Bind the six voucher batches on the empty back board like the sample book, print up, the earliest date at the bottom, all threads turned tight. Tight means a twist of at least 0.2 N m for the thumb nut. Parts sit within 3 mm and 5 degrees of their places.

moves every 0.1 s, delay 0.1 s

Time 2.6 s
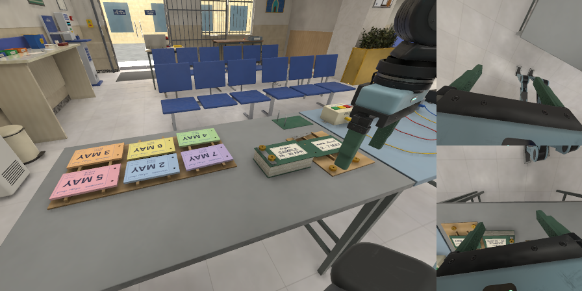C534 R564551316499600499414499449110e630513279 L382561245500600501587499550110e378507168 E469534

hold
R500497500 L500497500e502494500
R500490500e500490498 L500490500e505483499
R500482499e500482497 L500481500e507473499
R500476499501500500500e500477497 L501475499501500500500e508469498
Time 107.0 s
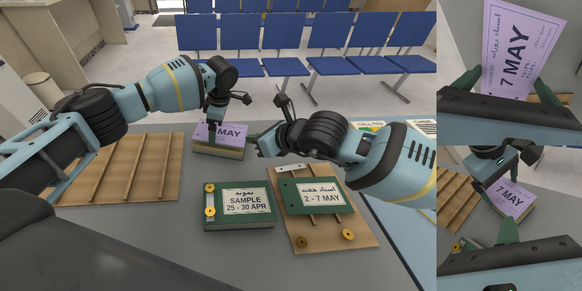C548 R518593341451564558576500565000e606562260 L497610366493600502477501403109e437556321 E518548

R490509508 L500504500
R481517514500499500500 L500508500
R475523518 L500510500500500500510
R474526519500499500500 L500510499
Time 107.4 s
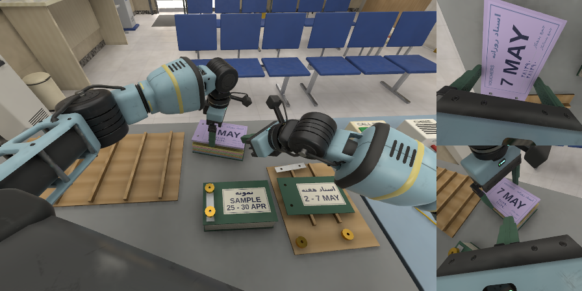C548 R513598346450564558576500565000e598566265 L497611366493600502477501403109e438557320 E518548

R476525519500499500500 L500509499
R482520514500499500500 L500503500
R490517508e487504505 L500502500
R496512504
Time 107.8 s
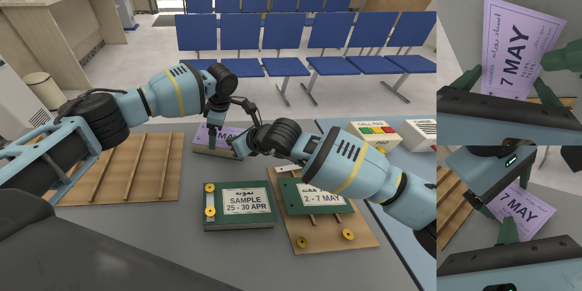C548 R503608352449565557575500567000e589570269 L497614365493600502477501403110e438558320 E518548

R499508502 L500501500
R500506500
hold
hold
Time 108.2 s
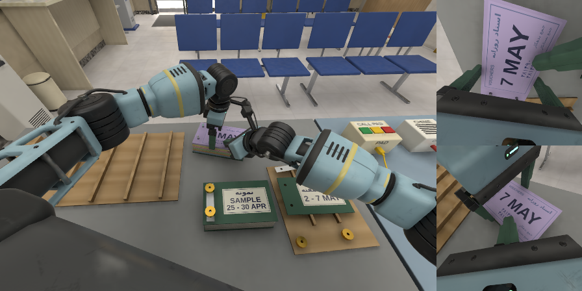C548 R503610354449564558575500567000e588570270 L497614366494600503477501403110e438558320 E518548

L500498500
L500495500
L500489500
R501504499 L499480501
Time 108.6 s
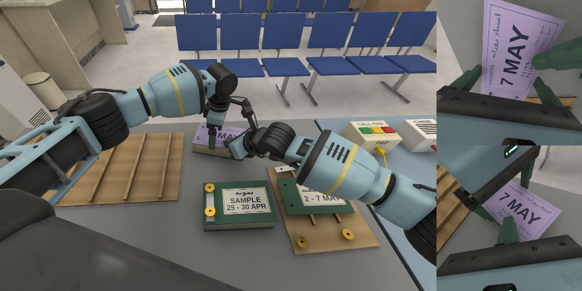C548 R503609353448563558575500567000e588570269 L497613365493600502477501403110e437558320 E518548

R502501497 L495472502499500498500
R505498495 L492468503498500497500
R515491489 L488469505498500497500
R526484483 L485473506499500497500
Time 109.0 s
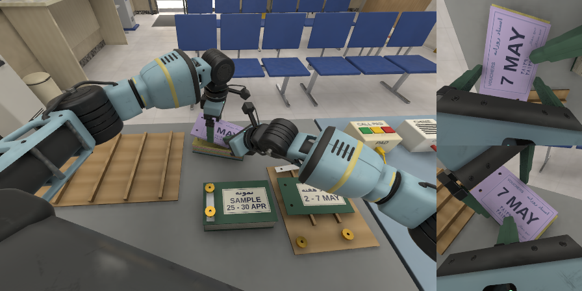C548 R505606351449564557575500566000e592569268 L494601366498600501477501403110e433553321 E518548

R529468480 L492485501
R531469477 L496493500499500499500
R524478482
R515487490e516490491
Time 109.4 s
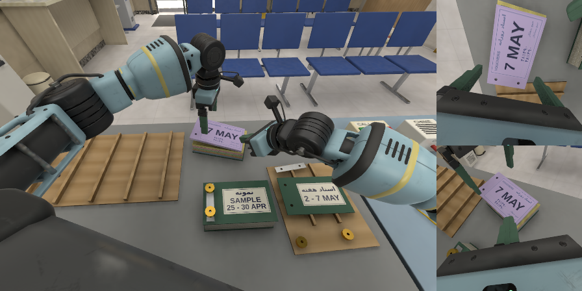C548 R517594343449564557575500566000e604563262 L492597367500600500477500403110e430552321 E518548

R506494496e508493496
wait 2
L500500500
hold
L502502499500500503500
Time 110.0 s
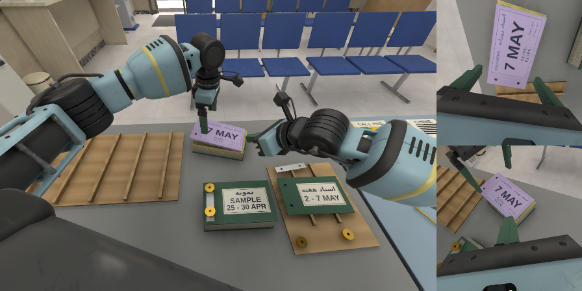C548 R518593342449565557575500567000e606561261 L492597367500600500477500403110e430552321 E518548

L504504498501500506500e511495501
L508509497501499511500
L509512497501498514500
L508514497500498513500
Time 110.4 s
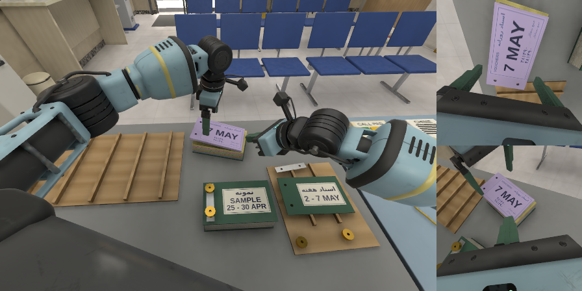C548 R518593342449565557575500567000e606561261 L494600366488599501478498402110e440550321 E518548

L505515499500499510500
L501515500
L499513500501500502500
L498509500
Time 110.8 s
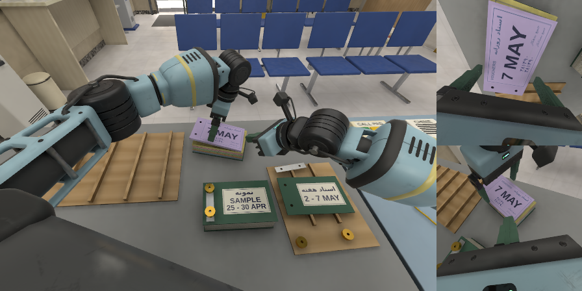C548 R518593342449565557575500567000e606561261 L496606365476597501480496402110e446552320 E518548

L499507498
L499505498
L499505498501500499500
L499504499502501499500
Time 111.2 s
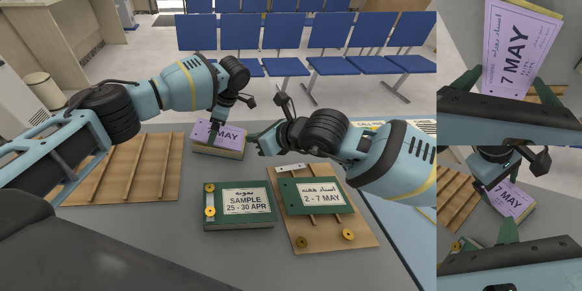C548 R518593342449565557575500567000e606561261 L495609365476597502480497402110e445554320 E518548

L499505499502501500500
L499504500502501500500
hold
hold
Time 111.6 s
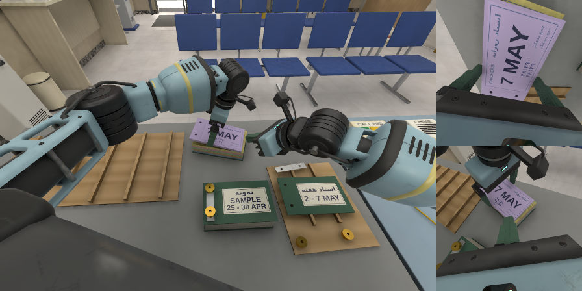C548 R518593342449565557575500567000e606561261 L495609365477597505479500402110e443554321 E518548

R500500500 L500502500500500500500
L500502500500500500490
hold
hold
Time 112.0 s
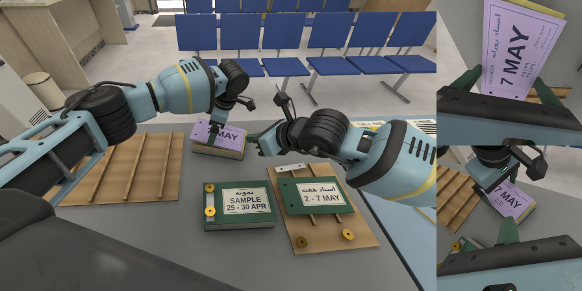C548 R518593342449565557575500567000e606561261 L495610365477597505479500402110e443554320 E518548

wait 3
L500499500
L501497500
L505493500499500497500
L511490500499500495500
L516491499499501492500
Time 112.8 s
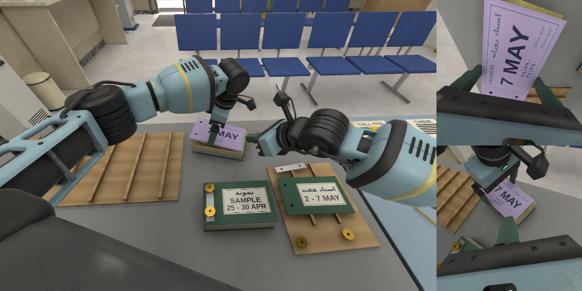C548 R518593342449565557575500567000e606561261 L497608364479598504479500402109e443554320 E518548

L520493498498502491500
L516496498498501493500
L511497499499500495500
hold
